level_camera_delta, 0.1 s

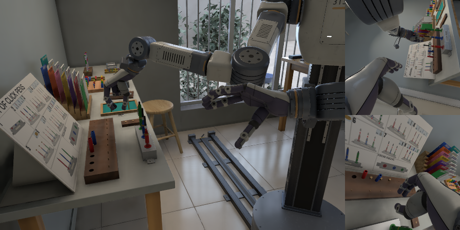R -198 309 822, 0 100 1, -96 0 29, 23, tips 15 28 124, 24 66 125, 7 66 125, -10 40 66, -21 39 59. L 105 245 519, -83 52 -19, 47 49 -74, 96, tips 15 12 123, 21 -106 124, 4 -106 125, -13 -107 122, -28 -104 102. Base. Camera 453, -1 39 92, 100 4 0

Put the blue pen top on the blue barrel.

R458522472499498500501t500500500i500501500r500500500l500500500 L500500500 B500500500
